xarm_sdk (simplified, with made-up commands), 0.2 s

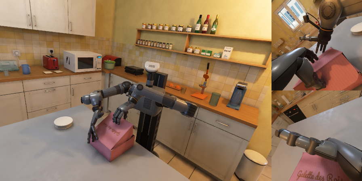R 652 33 135, -11 86 -50, 84 -19 -50, 96, tips 122 6 51, 29 108 123, 6 153 101, -20 130 111. L 532 52 165, 19 -2 -98, -97 14 -19, 71, tips 17 -2 123, 27 -89 125, 6 -90 125, -16 -90 121. Base. Camera 1199 519 677, -82 -46 -34, -53 84 13
right.set_servo_cartesian([652.3, 33.1, 135.4, -135.0, -44.6, 42.5])
right.set_gripper_position(850)
right.move_thumb(121.9, 5.6, 50.8)
right.move_index(29.2, 107.5, 122.9)
right.move_middle(5.6, 152.6, 101.3)
right.move_ring(-20.3, 130.3, 111.4)
left.set_servo_cartesian([531.5, 52.4, 165.3, -169.0, 0.4, -98.0])
left.set_gripper_position(628)
left.move_thumb(16.8, -2.2, 123.4)
left.move_index(27.5, -89.5, 124.9)
left.move_middle(5.6, -90.0, 124.6)
left.move_ring(-16.5, -90.1, 120.8)
base.move(0.0, 0.0, 0.0)

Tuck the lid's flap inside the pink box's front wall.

right.set_servo_cartesian([652.6, 32.9, 135.6, -135.0, -44.6, 42.4])
right.move_thumb(121.9, 5.2, 50.8)
right.move_index(29.0, 107.2, 122.8)
right.move_middle(5.6, 152.5, 101.4)
right.move_ring(-20.4, 130.2, 111.6)
left.set_servo_cartesian([532.3, 52.6, 164.7, -168.7, 0.3, -97.9])
left.set_gripper_position(608)
left.move_thumb(16.9, -4.8, 123.5)
left.move_index(28.0, -89.4, 124.9)
left.move_middle(5.6, -90.1, 124.6)
left.move_ring(-16.8, -89.9, 120.8)
base.move(-0.1, 0.0, 0.0)
